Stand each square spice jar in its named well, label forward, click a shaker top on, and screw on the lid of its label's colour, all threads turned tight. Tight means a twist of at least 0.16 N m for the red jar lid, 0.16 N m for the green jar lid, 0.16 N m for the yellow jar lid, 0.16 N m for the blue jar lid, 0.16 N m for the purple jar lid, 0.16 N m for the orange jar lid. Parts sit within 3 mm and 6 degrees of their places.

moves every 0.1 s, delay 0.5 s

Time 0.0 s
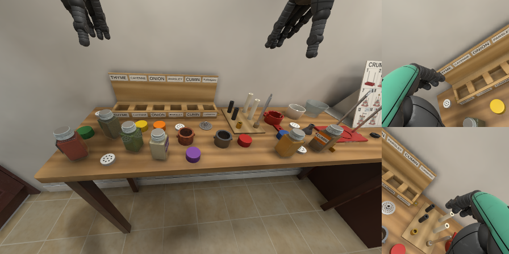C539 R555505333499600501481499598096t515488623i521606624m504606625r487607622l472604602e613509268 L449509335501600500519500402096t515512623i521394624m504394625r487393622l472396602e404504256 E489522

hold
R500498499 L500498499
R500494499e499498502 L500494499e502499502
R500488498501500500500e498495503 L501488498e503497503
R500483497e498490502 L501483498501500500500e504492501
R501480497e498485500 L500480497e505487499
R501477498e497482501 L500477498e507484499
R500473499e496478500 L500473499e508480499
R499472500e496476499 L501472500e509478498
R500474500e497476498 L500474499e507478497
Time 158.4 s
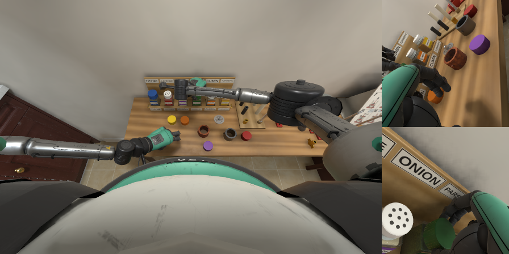C564 R509628364525596511539479590039t514520624i523574626m505573625r490540561l479540555e560565300 L478638298510596526416523451053t515487624i524419625m506419625r490460566l479461560e382549267 E500563

Rt508547480r499501498l500501499
R501499500
hold
Rt507543483i498477493m500479492r500501499l500501499
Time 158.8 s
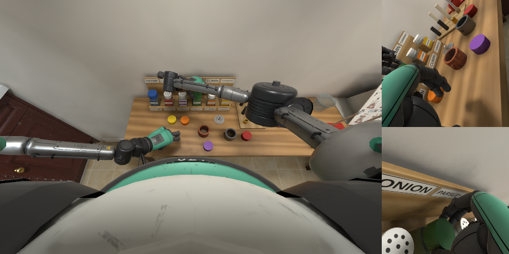C564 R509628364528596502566479572039t514519624i523574626m506572625r490540559l479540553e549565299 L478638298511596526416523451053t515487624i524419625m506419625r490460566l479461560e383549266 E500563

Rt503521495i499489498m500490497
Rt499500500i499500500m499500500r500500501l500500501
Rt499499500i499501500m499501500r500499501l500499501
Rt500499500i500502500m500502500
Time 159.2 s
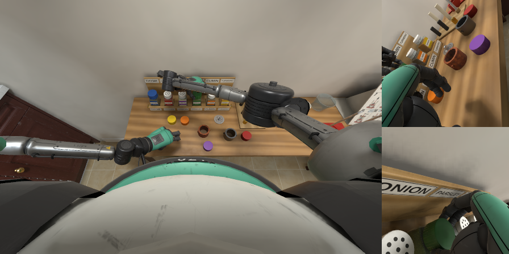C564 R509628364528596502567479571039t514519624i524574626m506572625r490542556l478541552e548565299 L478638298510596526416523451053t515487624i524419625m506419625r490460566l479461560e382549267 E500563

Rt501500500i500503500m500502500
Rt500498500i500504500m500504500
Rt501493499i500508499m500509499r500499502l501500501
Rt501495500i500506500m501507500r500499506l501498503
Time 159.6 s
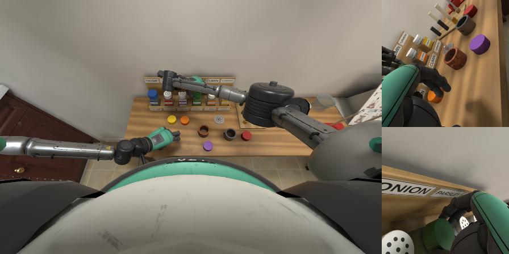C564 R509628364528596502567479571042t514516625i524574626m506573626r490542556l478542551e548565299 L478638298510596526416523451053t515487624i524419625m506419625r490460566l479461560e383549267 E500563

Rt501498500i500502500m501503500l501498506
Rt500501500i500498500m500499500r500500503
R499499500500493500500t500502500r500500502
R499499500501484500500r500500502l500500502
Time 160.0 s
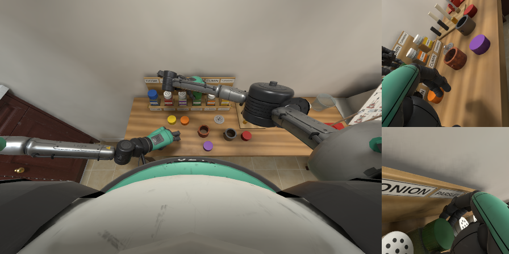C564 R510628364528596502567478571048t514515625i524578626m506577626r490541557l478541552e548565299 L478638298510596526416523451053t515487624i524419625m506419625r490460566l479461560e383549267 E500563

R500498498502473499500m500499500
R500499496503466498500r500500502e547494502
R501499495503459499500r500500502e555488501
R502500496503454500500e560484498
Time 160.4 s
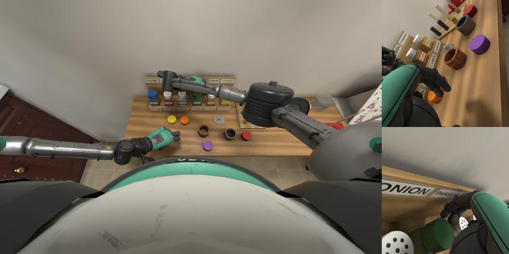C564 R509628364528596502567478571055t515511624i524581625m506582626r490540563l479539557e549565299 L478638298510596526416523451053t515487624i524419625m506419625r490460566l479461560e383549267 E500563

R503500497500454501500e557481494
R503501498497457501500
R502500501496462500500
R501502502496465500500e526479497
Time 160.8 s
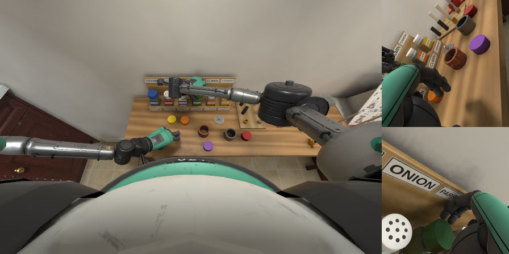C564 R509627364527595514540475588054t515512624i524581625m506581625r490540565l478539559e561564300 L478638298511596526416523451053t515487624i524419625m506419625r490460566l479461560e383549266 E500563

R499501502497476500500
R500500502499489500500
hold
hold
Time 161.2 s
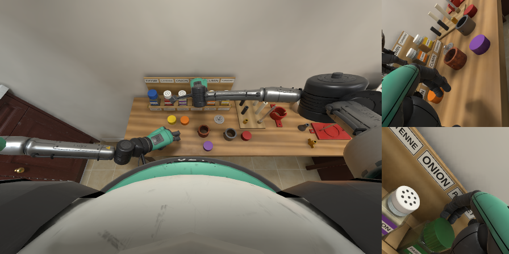C564 R509627364514595528481475595054t515512624i524581625m506581626r490540566l478539559e583557298 L478638298510596526416523451053t515487624i524419625m506419625r490460566l479461560e382549266 E500563

Rt500501500i500499500m500499500
Rt500507500i500493500m500493500
Rt500512500i500488500m500488500
Rt500512500i500488500m500488500
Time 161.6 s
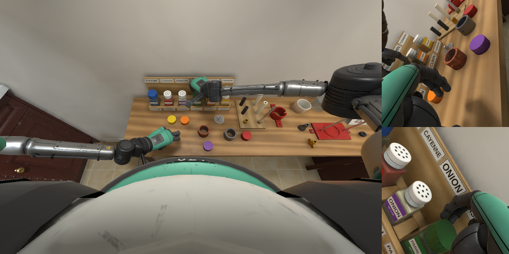C564 R509628364506596528449478583054t515512624i524581625m506581626r490540566l478539559e590551298 L478638298510596526416523451053t515487624i524419625m506419625r490460566l479461560e382549266 E500563

Rt500502500i499500500m500498499
Rt502522495i499493498m500491496r500500498l501500499
Rt504539487i498484495m500483492r500500497l501500497
Rt505547481i498478494m499477491
Rt505544482i497478494m499477491r500500497
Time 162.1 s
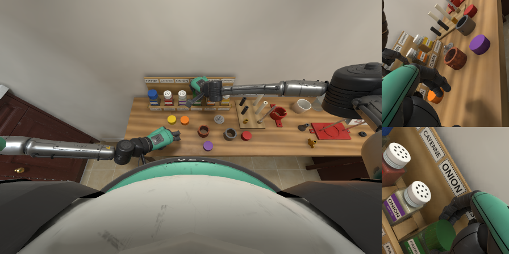C564 R509628364505596528449478583043t515517625i524574626m506575626r490540566l478539559e590551298 L478638298510596526416523451053t515487624i524419625m506419625r490460566l479461560e383549266 E500563

R499499501500511500500t506546481i497475493m499474490r500500497l501501498
R499499501500526500500l501501498
R498499501501540500500i497476493r500500497l500501498e466520507
R499499502501550499500
R501500503501555499500t513546480i496481494m500473489r500501497l500500498
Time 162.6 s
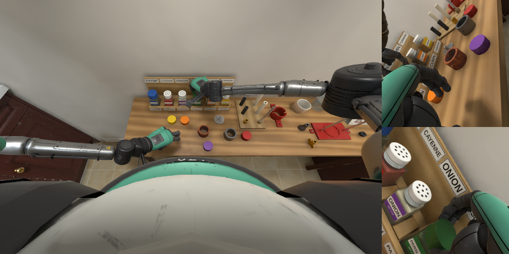C564 R509628364505596528449479583040t515520624i524574625m506575626r490540563l479539556e590551298 L478638298510596526416523451053t515487624i524419625m506419625r490460566l479461560e382549267 E500563

R502500504500557499500t518546480l500501498e432518505
R505500503500553498500t519545480i497487496m497471488r500501498
R509501503500546497500t513539482m495470487l500501499
R512502500500531498500t498528486i499487496m496474490r500501499l500501499
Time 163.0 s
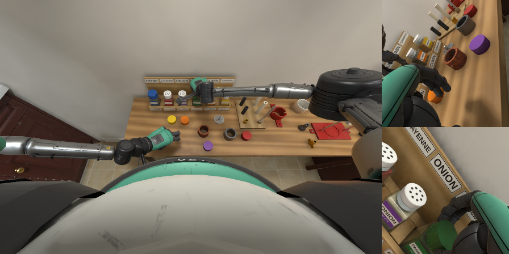C564 R508628364513596524476479595038t509520624i525570625m506575626r490540560l479540554e583556299 L478638298510596526416523451053t515487624i524419625m506419625r490460566l479461560e383549267 E500563

Rt496508498i499487496m497481494
Rt496502501i499489497m498485496r499501499
Rt495496503i499494498m499489497r499501499l500500499
Rt494491505i500497500m499492498
